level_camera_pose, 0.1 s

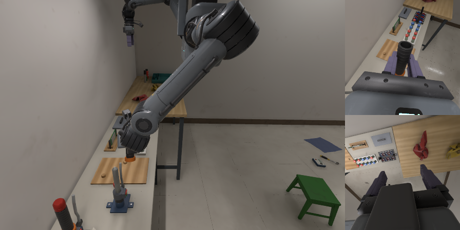R -311 136 1442, 0 100 0, -3 0 100, 94. L -155 414 582, -28 60 75, 95 8 29, 31. Base. Camera 1487, 1 45 89, 100 -3 0
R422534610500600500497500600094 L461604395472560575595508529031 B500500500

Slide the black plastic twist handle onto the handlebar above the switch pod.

L465602387472544585596504529022
